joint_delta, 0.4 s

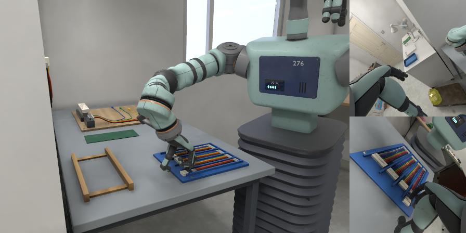R joints 79 34 -60 68 141 -124 -68, 529 -111 20, 16 -6 -98, -93 34 -17, 29, tips 13 11 91, 13 68 92, 6 37 62. L joints 136 83 -77 121 135 -109 104, 428 179 386, 0 0 -100, -100 0 0, 81, tips 13 10 103, 18 -89 104, 3 -90 105. Torso joints 184. Base. Camera 980 292 330, -71 -65 -25, -68 74 0

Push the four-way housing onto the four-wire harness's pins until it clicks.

R498492503479490499485500t500500500i500500500m500500500 B500500500
